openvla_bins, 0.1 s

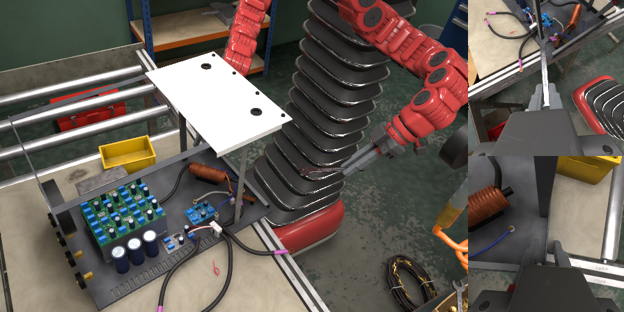R -109 -30 1237, -40 79 47, -58 -61 54, 26. L 280 31 957, -64 57 52, -8 -72 69, 9. Camera 916, 6 -69 -72

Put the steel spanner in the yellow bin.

128 128 128 128 128 128 0 128 128 128 128 128 128 0
